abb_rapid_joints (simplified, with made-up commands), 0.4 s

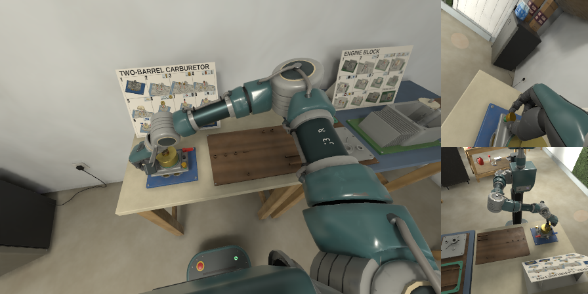R joints 97 14 -108 105 78 -37 20, 431 186 76, 4 1 -100, 20 98 2, 4, tips 12 34 125, 19 60 126, 7 45 69, -10 41 62, -21 40 56. Torso joints 677. Base. Head -10 52. Camera 128 -14 543, 60 -11 -79, -17 -98 0
MoveAbsJ [97.2,13.6,-107.7,104.9,77.9,-36.5,20.1], v10, fine, tool0;
g_MoveTo 3.7;
Set_thumb [12.2,33.7,124.8];
Set_index [19.3,59.7,126.0];
Set_middle [6.9,45.1,69.4];
Set_ring [-9.8,40.9,62.3];
Set_little [-21.2,40.2,56.0];
Set_torso [676.5];
Set_base [0.0,0.0,0.0];
Set_head [-10.0,52.0];

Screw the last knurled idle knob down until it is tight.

MoveAbsJ [97.2,13.6,-107.7,105.0,77.8,-36.5,20.2], v10, fine, tool0;
g_MoveTo 3.9;
Set_thumb [16.6,31.8,124.9];
Set_index [15.4,61.6,125.9];
Set_middle [6.9,45.1,68.6];
Set_ring [-9.8,40.8,61.6];
Set_little [-20.8,40.2,56.0];
Set_base [0.1,-0.1,0.0];
